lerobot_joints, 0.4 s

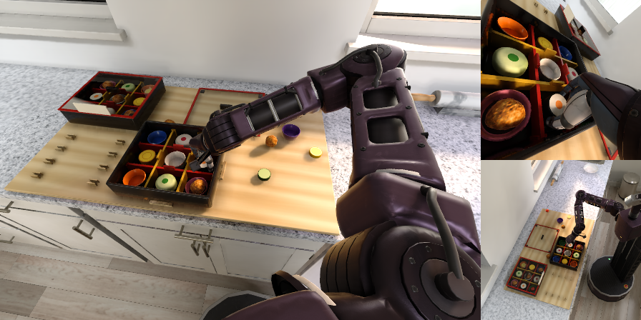R joints 97 53 -118 123 42 -57 80, 476 -144 954, 0 -1 -100, 98 18 0, 31, tips 13 9 105, 13 69 106, 5 37 62, -8 34 55, -18 33 50. Torso joints 705. Base. Camera 115 -42 1420, 53 -32 -79, -52 -85 0
{"j1.pos": 97.2, "j2.pos": 52.6, "j3.pos": -117.8, "j4.pos": 123.5, "j5.pos": 41.7, "j6.pos": -56.6, "j7.pos": 79.5, "grip.pos": 38, "thumb_x.pos": 12.7, "thumb_y.pos": 9.4, "thumb_z.pos": 104.8, "index_x.pos": 12.7, "index_y.pos": 69.0, "index_z.pos": 105.5, "middle_x.pos": 5.3, "middle_y.pos": 36.7, "middle_z.pos": 62.5, "ring_x.pos": -8.1, "ring_y.pos": 34.0, "ring_z.pos": 55.4, "little_x.pos": -18.1, "little_y.pos": 33.1, "little_z.pos": 50.0, "t1.pos": 705.0, "forward.pos": 0.0, "left.pos": 0.0, "turn_left.pos": 0.0}

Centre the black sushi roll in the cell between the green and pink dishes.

{"j1.pos": 97.2, "j2.pos": 52.6, "j3.pos": -117.8, "j4.pos": 123.5, "j5.pos": 41.7, "j6.pos": -56.6, "j7.pos": 79.5, "grip.pos": 15, "thumb_x.pos": 12.8, "thumb_y.pos": 16.5, "thumb_z.pos": 103.9, "index_x.pos": 12.5, "index_y.pos": 61.5, "index_z.pos": 104.6, "middle_x.pos": 5.3, "middle_y.pos": 36.7, "middle_z.pos": 60.0, "ring_x.pos": -8.1, "ring_y.pos": 34.0, "ring_z.pos": 53.4, "little_x.pos": -18.1, "little_y.pos": 33.1, "little_z.pos": 48.0, "t1.pos": 705.0, "forward.pos": 0.1, "left.pos": 0.1, "turn_left.pos": 0.0}
